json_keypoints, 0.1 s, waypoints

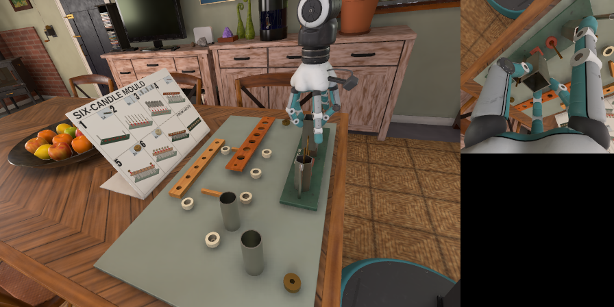R 436 -26 166, -1 0 -100, 98 18 -1, 37, tips 0 -27 146, 95 -31 143, 16 22 146, -15 22 147, -94 -30 144. Base. Camera 275 525 455, 52 -64 -56, -82 -56 -12
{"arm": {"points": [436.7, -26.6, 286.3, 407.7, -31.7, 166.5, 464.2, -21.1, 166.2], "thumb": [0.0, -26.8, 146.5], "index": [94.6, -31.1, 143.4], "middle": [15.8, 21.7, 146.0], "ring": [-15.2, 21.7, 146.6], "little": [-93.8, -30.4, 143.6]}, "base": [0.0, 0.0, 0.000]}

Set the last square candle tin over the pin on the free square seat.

{"arm": {"points": [435.9, -26.5, 250.3, 414.5, -30.4, 130.3, 457.3, -22.4, 130.3], "thumb": [0.0, -17.8, 142.6], "index": [99.2, -32.7, 139.8], "middle": [13.4, 15.3, 143.1], "ring": [-13.0, 14.8, 144.1], "little": [-93.7, -30.4, 143.6]}, "base": [0.5, 0.0, 0.000]}
